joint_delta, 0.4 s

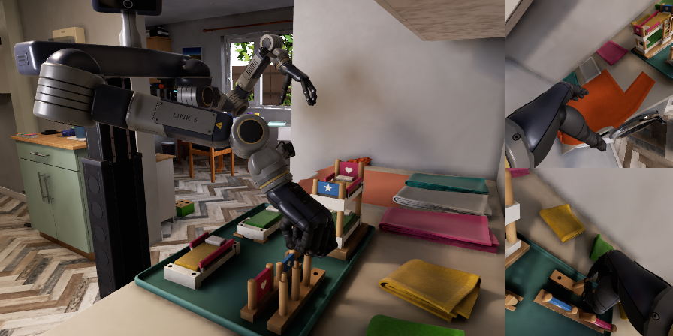R joints 28 93 -106 63 74 -48 46, 683 -174 77, 0 0 -100, 100 0 0, 0, tips 17 36 106, 19 54 108, 7 43 66, -10 41 59, -21 40 53. L joints 96 85 -41 101 92 -102 3, 350 454 311, 0 0 -100, -100 0 0, 96, tips 15 12 123, 21 -106 124, 4 -106 125, -13 -107 122, -28 -104 102. Torso joints 616. Base. Camera 888 -669 374, -53 81 -25, 84 54 -1

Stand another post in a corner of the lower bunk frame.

R512553518545529461512500t500504499i501497498m500501499r500502498l500501499 L501499500501500500500500 T501 B500500500
